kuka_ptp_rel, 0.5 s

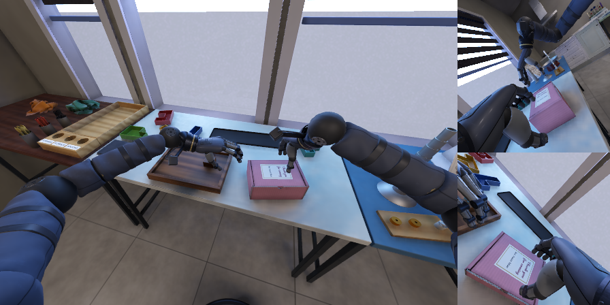R joints 73 46 -64 114 53 -88 57, 551 -167 172, 0 0 -100, 100 7 0, 70, tips 15 4 125, 21 90 126, 4 90 125, -13 89 122, -27 90 109. L joints 68 40 -72 87 -48 47 114, 554 31 140, 4 -53 -85, -6 84 -53, 72, tips 15 -4 124, 21 -89 125, 4 -93 125, -13 -90 122, -27 -89 109. Torso joints 617. Base. Head 4 41. Camera 134 5 557, 76 5 -65, 6 -100 0

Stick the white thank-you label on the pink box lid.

R: PTP_REL {A1 2.38, A2 7.32, A3 2.22, A4 2.32, A5 6.23, A6 0.56, A7 -3.74}
R: GRIP(70.0)
L: PTP_REL {A1 2.81, A2 3.21, A3 1.30, A4 1.64, A5 1.38, A6 2.93, A7 2.26}
L: GRIP(70.6)
L: SET_little({little_x -0.3, little_y -1.1, little_z -0.7})
